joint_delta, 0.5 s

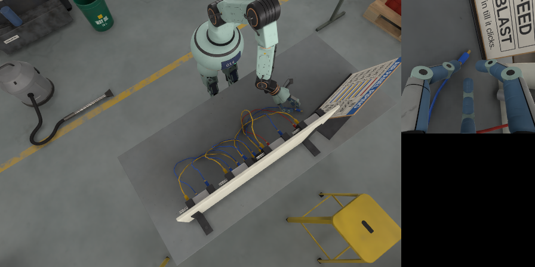R joints 4 44 121 -45 -44 70, 555 77 892, 65 44 -63, 74 -55 38, 28, tips 0 -22 147, 19 11 147, -19 11 147. Torso joints 314. Base. Camera 835 -601 2083, -35 14 -93, 55 83 -8

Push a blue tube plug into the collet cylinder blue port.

R513511516508449475501t500500500i501500500m499501500 B500500500
